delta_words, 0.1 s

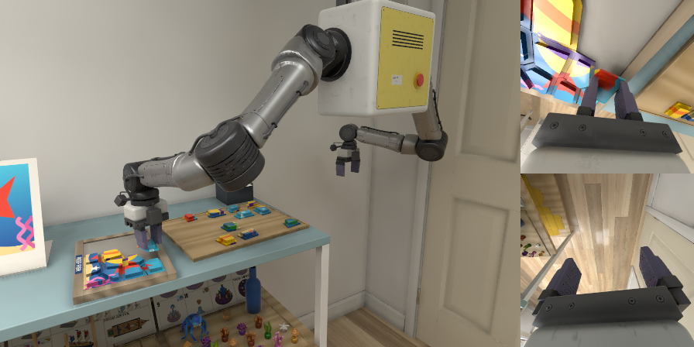R 381 347 1493, 0 100 0, 77 0 64, 94. L -295 366 831, 0 100 0, 68 0 73, 29. Base. Camera 1287, 0 23 97, 100 2 0

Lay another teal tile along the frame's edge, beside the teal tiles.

R right 1 L down 7 tipaway 0 close 4 B500500500
